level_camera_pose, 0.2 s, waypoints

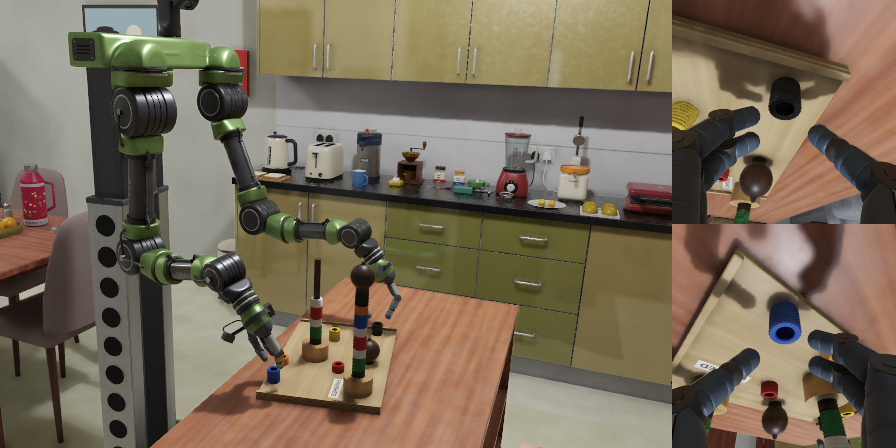R -125 672 1307, 33 92 22, -57 0 82, 38, tips 0 -28 145, 12 27 147, -12 27 146. L 142 673 1592, 0 92 -39, 100 0 0, 38, tips 0 28 145, 12 -27 146, -12 -27 146. Camera 1547, 1 25 97, 100 -3 0
R469668577533592522443500582038t500500500i500500500m500500500 L535668648500592461600500500038t500500500i500500500m500500500

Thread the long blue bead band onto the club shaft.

R469675577533592522443500582036t500502500i500497500m500499500 L535668648500592461600500500039i500500501
